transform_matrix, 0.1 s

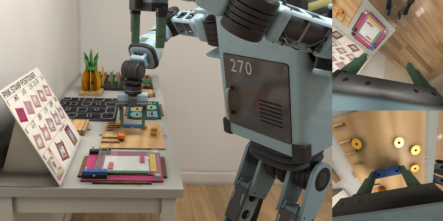R 224 -483 867, 0 0 -100, -86 50 0, 69. L 430 -43 1228, 0 0 -100, 0 100 0, 110. Base. Camera 978 879 1325, -54 -81 -25, -84 55 4
right matrix: -0.504 -0.864 -0.004 0.224 -0.864 0.504 0.001 -0.483 0.001 0.004 -1.000 0.867; gripper: 0.069
left matrix: -1.000 0.001 0.000 0.430 0.001 1.000 -0.001 -0.043 0.000 -0.001 -1.000 1.228; gripper: 0.110
base: 0.000 0.000 0.000

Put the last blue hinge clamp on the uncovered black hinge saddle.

right matrix: -0.503 -0.864 -0.006 0.258 -0.864 0.503 0.002 -0.458 0.001 0.006 -1.000 0.882; gripper: 0.065
